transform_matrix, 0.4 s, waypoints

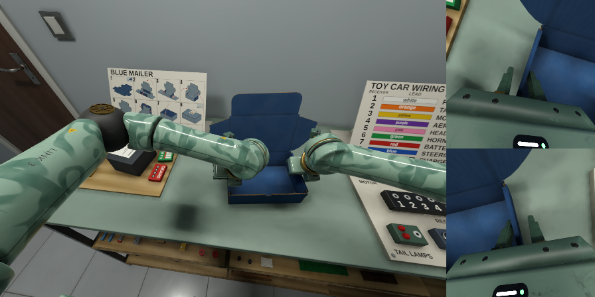R 536 -196 865, 45 -7 -89, 11 -98 14, 31. L 481 46 866, 37 26 -89, 26 -95 -17, 30. Base. Head 8 46. Camera 168 11 1320, 69 10 -72, 14 -99 0
right matrix: 0.887 0.112 0.447 0.536 0.161 -0.984 -0.073 -0.196 0.432 0.137 -0.891 0.865; gripper: 0.031
left matrix: 0.893 0.258 0.369 0.481 0.170 -0.952 0.256 0.046 0.417 -0.166 -0.893 0.866; gripper: 0.030
base: 0.000 0.000 0.000
head: 0.143 0.798

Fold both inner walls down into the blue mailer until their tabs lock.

right matrix: 0.887 0.108 0.449 0.546 0.162 -0.983 -0.082 -0.198 0.433 0.145 -0.890 0.864; gripper: 0.030
left matrix: 0.893 0.264 0.365 0.489 0.172 -0.949 0.265 0.049 0.416 -0.174 -0.893 0.864
